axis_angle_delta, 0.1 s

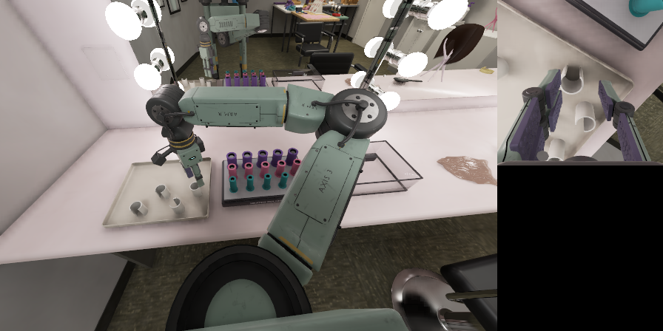R 576 128 106, 0 0 -100, -86 -51 0, 43. Base. Head -6 49. Camera 234 -8 534, 66 -7 -75, -10 -100 0

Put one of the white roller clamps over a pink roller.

position: 0.3 1.6 -1.7; rotation: -0.01 -0.06 -1.00 9.0
base: 0.0 0.0 0.0
